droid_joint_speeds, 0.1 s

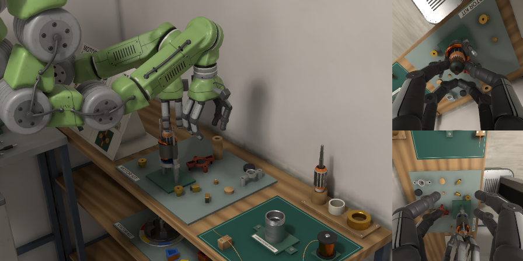R joints 5 -28 91 54 112 157 -73, 457 -227 243, 0 0 -100, -100 -1 0, 57, tips 18 -36 146, 18 37 146, -18 37 146, -18 -37 146. L joints -35 -4 70 43 127 139 36, 455 -65 193, 0 0 -100, 58 81 0, 17, tips 18 15 146, 18 -18 146, -18 -3 145, -18 6 145. Torso joints 799. Base. Camera -329 -1300 927, 51 73 -46, 81 -59 -5

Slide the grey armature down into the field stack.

[0.00, -0.01, 0.01, 0.01, 0.00, 0.00, 0.00, 0.55, 0.000, 0.000, 0.000, 0.000, 0.000, 0.000, 0.000, 0.000, 0.000, 0.000, 0.000, 0.000, -0.03, -0.05, 0.03, 0.03, -0.02, 0.02, 0.02, 0.98, 0.000, 0.000, 0.000, 0.000, 0.000, 0.000, 0.000, 0.000, 0.000, 0.000, 0.000, 0.000, 0.000, 0.000, 0.000, 0.00]
